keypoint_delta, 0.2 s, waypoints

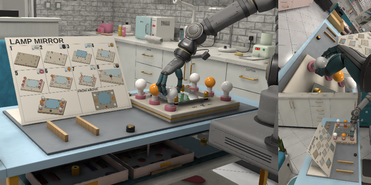R 122 283 1180, 7 100 4, -91 8 -40, 40, tips 13 12 104, 20 64 105, 6 65 105. Base. Camera 1234, 1 24 97, 100 -4 0

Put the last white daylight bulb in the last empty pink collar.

R503507470454476599537506518t499496500i500506500m500504500 B501500500
